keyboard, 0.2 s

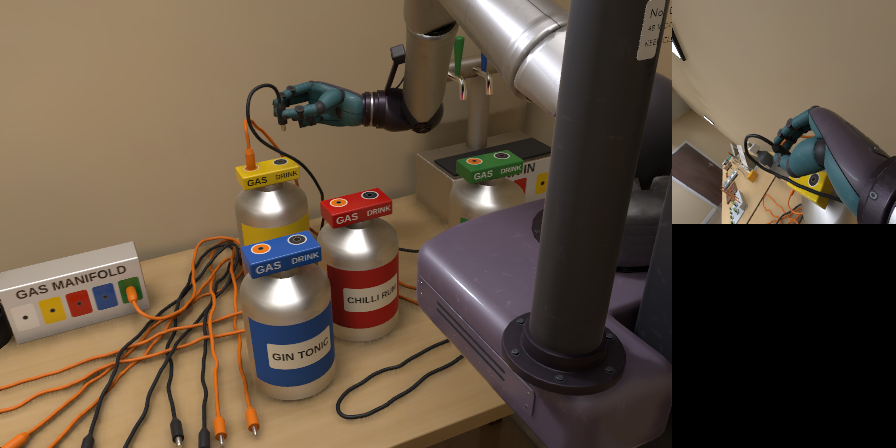R -103 367 1024, -79 3 -61, -61 -15 78, 9, tips 14 34 124, 24 58 126, 5 58 125, -10 43 56, -22 42 51. Base. Camera 1464, -2 50 87, 100 5 0

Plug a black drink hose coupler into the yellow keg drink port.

> a5 f19 x9
